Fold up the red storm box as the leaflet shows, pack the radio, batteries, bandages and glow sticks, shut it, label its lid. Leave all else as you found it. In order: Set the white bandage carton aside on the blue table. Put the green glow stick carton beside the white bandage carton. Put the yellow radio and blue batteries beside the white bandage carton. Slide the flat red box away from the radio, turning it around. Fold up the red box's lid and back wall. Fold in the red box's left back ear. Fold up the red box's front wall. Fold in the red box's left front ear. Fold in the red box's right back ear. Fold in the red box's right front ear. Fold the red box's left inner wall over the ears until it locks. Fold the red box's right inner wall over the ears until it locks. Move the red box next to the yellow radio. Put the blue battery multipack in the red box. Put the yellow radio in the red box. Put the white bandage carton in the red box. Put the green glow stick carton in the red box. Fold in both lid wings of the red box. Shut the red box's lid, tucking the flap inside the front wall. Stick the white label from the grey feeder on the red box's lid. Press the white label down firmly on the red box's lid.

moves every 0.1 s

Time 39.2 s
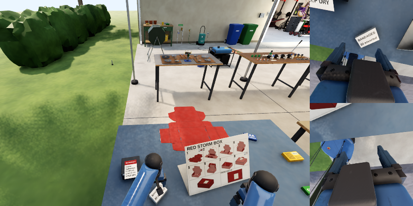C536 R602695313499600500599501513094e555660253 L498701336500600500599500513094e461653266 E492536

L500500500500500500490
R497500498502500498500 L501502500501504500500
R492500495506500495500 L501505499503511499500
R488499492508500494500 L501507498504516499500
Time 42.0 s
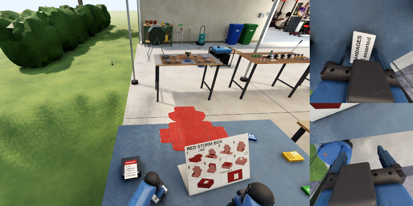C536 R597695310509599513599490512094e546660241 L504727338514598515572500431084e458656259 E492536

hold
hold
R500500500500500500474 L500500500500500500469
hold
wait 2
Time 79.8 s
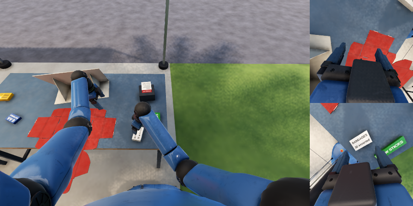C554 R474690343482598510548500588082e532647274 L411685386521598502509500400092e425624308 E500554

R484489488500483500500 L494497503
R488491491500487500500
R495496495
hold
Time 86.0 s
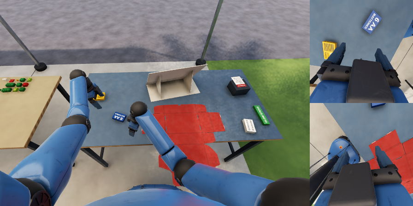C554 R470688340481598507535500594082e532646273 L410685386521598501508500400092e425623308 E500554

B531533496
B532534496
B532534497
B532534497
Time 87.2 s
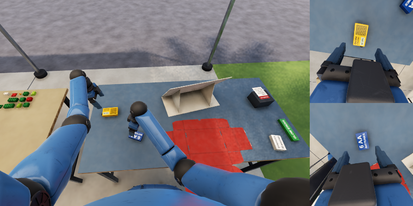C554 R470688340481598507535500594082e531646273 L411685386521598501508499400092e425622309 E500554

hold
hold
hold
hold
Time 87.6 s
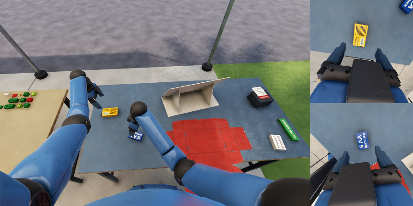C554 R470688341480598507535500594082e529646275 L410685387521598502508500400092e423622310 E500554

hold
hold
hold
hold
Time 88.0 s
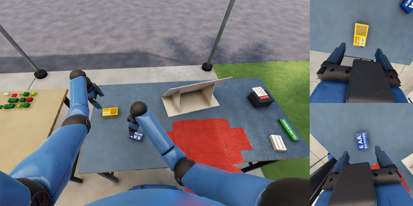C554 R470688340481598507535500594082e530646274 L410685386521598501508500400092e424622309 E500554

hold
R500501499 L500500499
R500506500e500506500 L500506500e500506500
R500514500e500515500 L500515500e500515500
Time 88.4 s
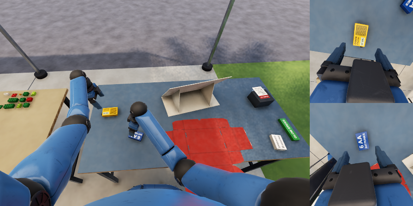C554 R470688341481598507535500594082e530645275 L410685386521598501508500400092e423622310 E500554

R500521500e500520500 L500521500e500520500
R500525500e501521499 L500525501e500520501
R500524500e500521500 L500524500e500520501
R500521500e500521500 L500521499e500521500
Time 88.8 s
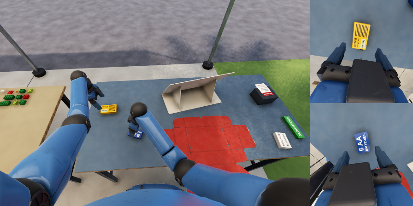C554 R470690340481598507535500594082e530645274 L410687386521598501508500400092e423621310 E500554

R500520500e500521500 L500519499e500521500
R500519500e500520500 L500519500e500520500
R500517500e500520500 L500518500e500520500
R500512500e499519501 L500513500e500520500
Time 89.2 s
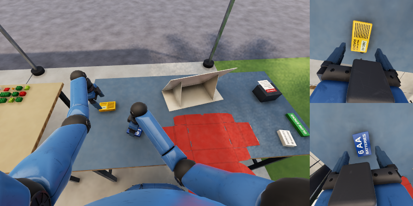C554 R470689340481598507535500594082e530645274 L410686386521598501508500400092e423621310 E500554

Re500511501 Le500512500
hold
R500500499
hold
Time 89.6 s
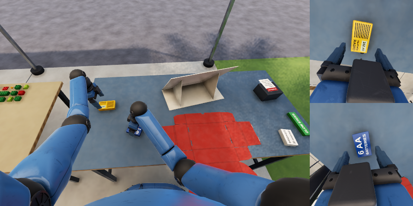C554 R470688340481598507535500594082e530646274 L410685386521598501508500400092e423622310 E500554

hold
R501510503500498500500 L507511503500499500500
R501520506500497500500 L512521505500497500500
R498522505 L512524504
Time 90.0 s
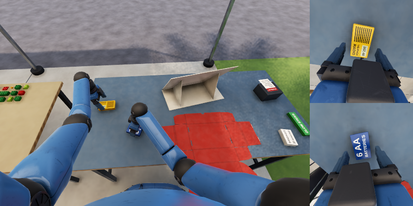C554 R470693342481598507532500595082e530646275 L413691388521598502511499401092e424622311 E500554

R495519503 L509522502
R494514501 L507518501
R496510501 L505514500
R498505500 L502507500
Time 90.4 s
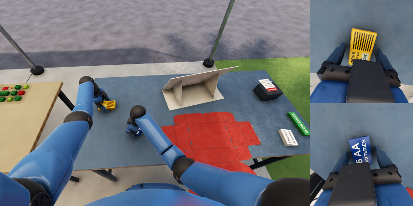C554 R468699343481598507532500595082e529645276 L416698388521598502511499401092e426620313 E500554

hold
hold
hold
L500500499
R500500500
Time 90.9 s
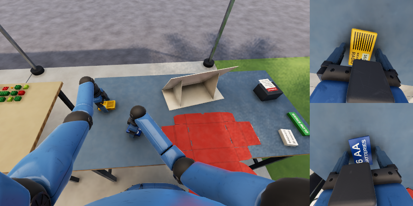C554 R468699343480598507532500595082e529645276 L416698388521598502511500401092e425620313 E500554

hold
hold
R500500499500500500470 L500500500500500500469
hold
hold
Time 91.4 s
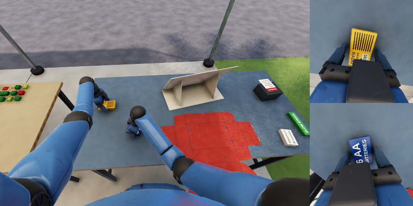C554 R468699342480598507532500595067e529645275 L416698388521598502511500401080e425620313 E500554

hold
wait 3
R500500500500500500494 L500499500500500500493
R500497500 L500497500500500500504
R502485499 L498484500
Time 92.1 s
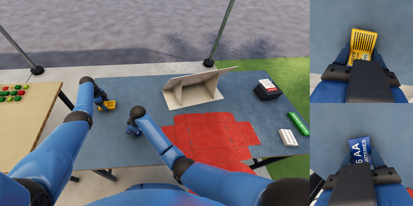C554 R468699342480598507532500595056e529645275 L416698388521598502511500401066e426620313 E500554

R505472499 L497472499
R511472499500502500500 L500473497500499500500
R518480500500505500500 L508482495500497500500
R533489504500511500500 L527490490500494500500
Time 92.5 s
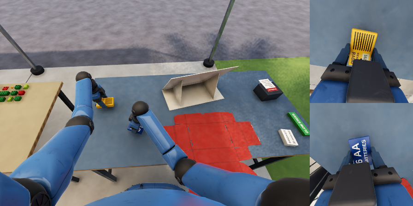C554 R473689342481598508536500593056e531646275 L417688387521598503513500401066e427625309 E500554

R548494508500517500500 L544493486500491500500
R554496508500519500500 L552496483500489500500
R555497508500519500500 L553497482500488500500
R554497508500518500500 L552498482500488500500
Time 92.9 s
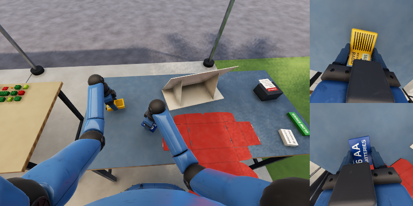C554 R494687346483598512559500580056e540650270 L437686380519598506529500404066e437637298 E500554

R554497507500519500500 L551498482500489499500
R554497508500519499500 L551498483500489499500
R554497508500519499500 L551498483500488499500
R554497508500519499500 L551497483500488500500
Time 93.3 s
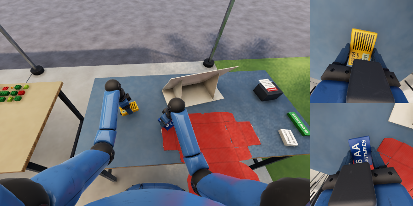C554 R519686349487598516580500560056e547652266 L460686373518598510546500411066e447643288 E500554

R555497508500519500500 L552497482500489500500
R554497508500519500500 L552498482500489499500
R553497508500519499500 L551498482500488499500
R554497508500519499500 L550498483499488500500
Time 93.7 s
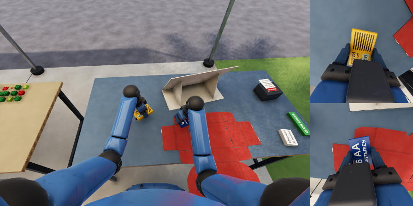C554 R543685353493598519594500534056e552652266 L483685365516598513561501421066e455646282 E500554

R554497508500519500500 L551497483499489500500
R554497508501519500500 L551497483500489499500
R554496508501518499500 L552497482500489499500
R550497507500517499500 L551498482500488500500
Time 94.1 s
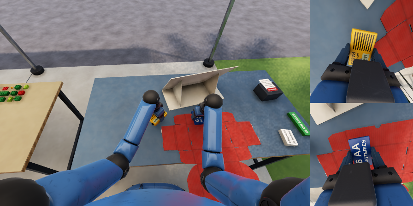C554 R567684357498598521600501506056e557651269 L506684357514598515574500432066e463646279 E500554

R543497506500515499500 L551497482500488500500
R526498503500509499500 L551497482500489499500
R508498501 L550497483500489499500
L548498483500489500500
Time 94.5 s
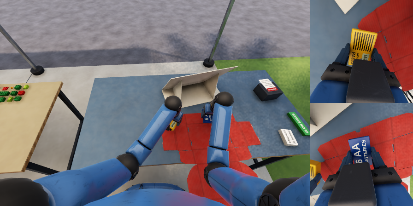C554 R579683358502598520600500492056e559650272 L529683350511598517585500447066e473643278 E500554

R498499500500500500500 L543497485500490500500
R499499500 L525498490500494499500
hold
hold
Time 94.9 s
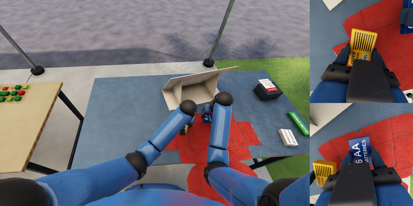C554 R578683358502598520600500492056e559650272 L540683345509598518589500455066e479640279 E500554

L499499501
hold
hold
B497497500
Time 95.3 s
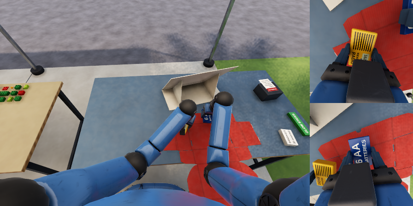C554 R579683358502598520600500492056e560650272 L541683346510598518589500455066e480640279 E500554

B493492501
B487487501
B482482502
B478477502
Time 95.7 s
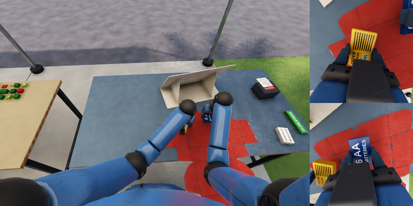C554 R579683358502598520600500492056e560650271 L541683345510598518589499455066e480640278 E500554

B475473502
B471470502
B469468503
B467466504
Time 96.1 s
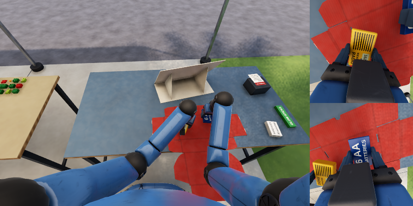C554 R579683358502598520600500492056e560650272 L541683345510598518589500455066e480640278 E500554

B466465503
B466465503
B467465503
B468467503
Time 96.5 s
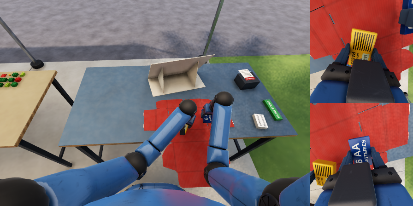C554 R579683359502598521600500492056e559650273 L541683346510598518589500455066e479640279 E500554

B470469503
L499499500 B473472503
B477476502
B481481501
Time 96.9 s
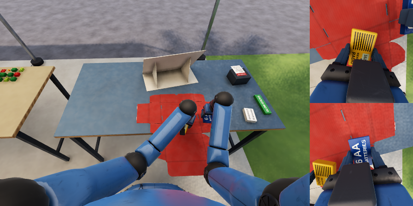C554 R578683359502598521600500492056e559650273 L540683346510598519589500455066e479640279 E500554

L499500501500500500500 B486485501
B491490501
B495495501
B499496501
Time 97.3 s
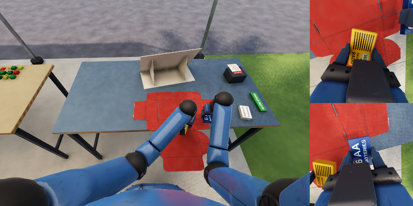C554 R578683359502598521600500492056e559650272 L540683346509598519589500455066e479640279 E500554

L498499500 B502491501
B503483503
B503474505
B504466506
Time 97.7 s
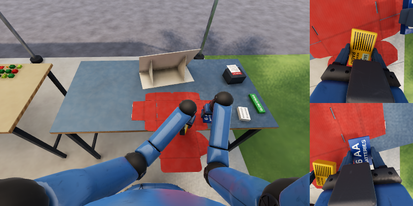C554 R579683358502598520600499492056e561650272 L541683345510598518589499455066e481640279 E500554

B505460506
B506455508
B507450509
B508446510
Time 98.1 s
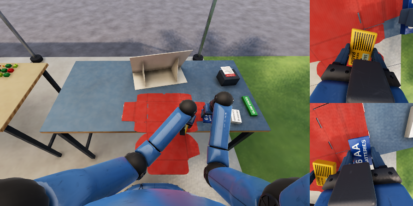C554 R579683359502598520600500492056e560650272 L541683346510598519589500455066e480640279 E500554

B508443510
B508440511
B509439511
B509440511
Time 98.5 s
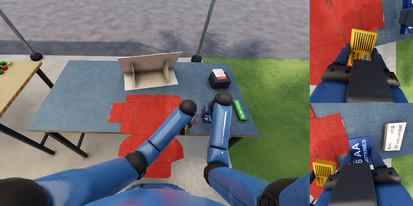C554 R579683359502598520600500492056e559650272 L540683346509598519589500455066e479640279 E500554

B508442510
B508444510
B507448509
B507453509
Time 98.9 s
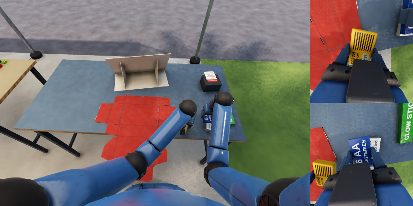C554 R578683358502598520600500492056e559650272 L540683345509598518589500455066e479640279 E500554

B506458508
B505464507
B504471505
B503479503
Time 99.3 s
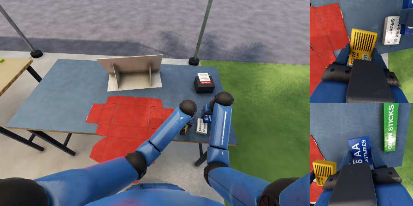C554 R578683358502598520600500492056e559650272 L540683345509598518589500455066e479640279 E500554

B502486502
R498498499
hold
hold
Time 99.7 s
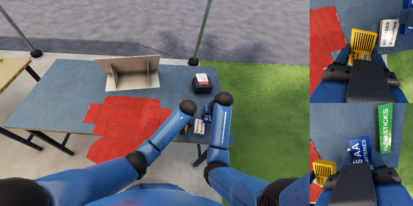C554 R578683358502598520600500492056e559650272 L540683346509598518589500455066e479640279 E500554

hold
hold
hold
hold
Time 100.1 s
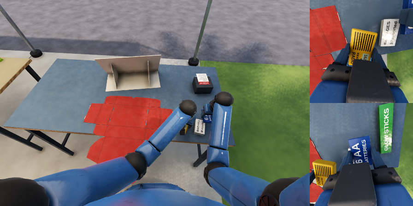C554 R579683358502598520600500492056e559650272 L540683346509598518589500455066e479640279 E500554

hold
hold
R494505522 L499509500
R490511544 L500520500
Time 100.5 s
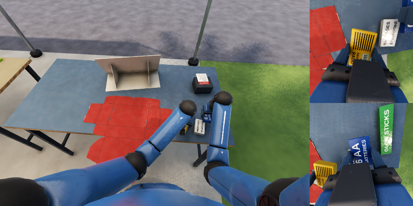C554 R578684362502598520600500492056e560649276 L541685346509598519589500455066e480640279 E500554

R489512552 L500527500
R490514549 L500529501
R494520530 L500523500
R497525509 L500514498
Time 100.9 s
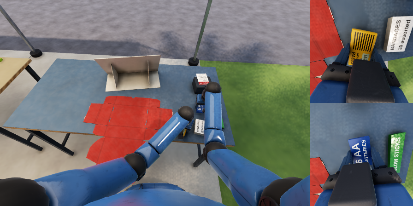C554 R574692380502598520600500492056e560642290 L541697345509598518589500455066e479641277 E500554

R499521499 L500505498
R500514498
R500506499
R500502500
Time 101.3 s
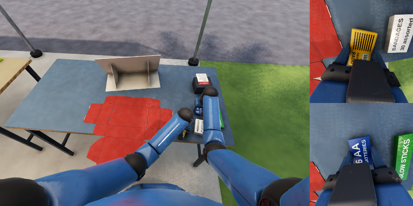C554 R574699381502598520600500492056e560642290 L541698346509598519589500455066e479641278 E500554

hold
hold
hold
hold
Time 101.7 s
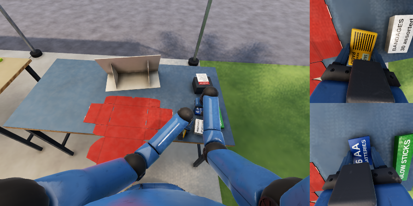C554 R574699381502598520600500492056e560642290 L541698346509598518589500455066e479641278 E500554

L500499499
R500498499 L500499499
hold
hold
hold
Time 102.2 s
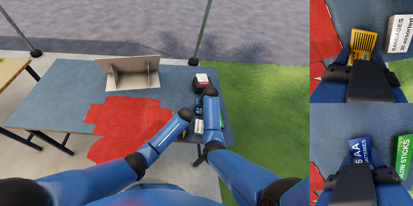C554 R574699381502598520600500492056e560642290 L541698345509598518589500455066e479641278 E500554

R500500500500500500516 L500499499500500500516
hold
hold
hold
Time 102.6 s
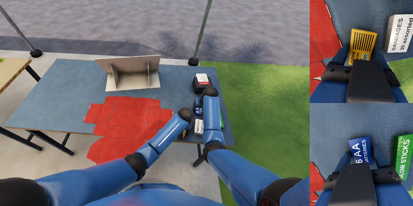C554 R574699381502598520600500492072e560642290 L541698345510598518589500455082e479641278 E500554

hold
hold
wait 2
R499495500 L500496500
R499487500 L500488500
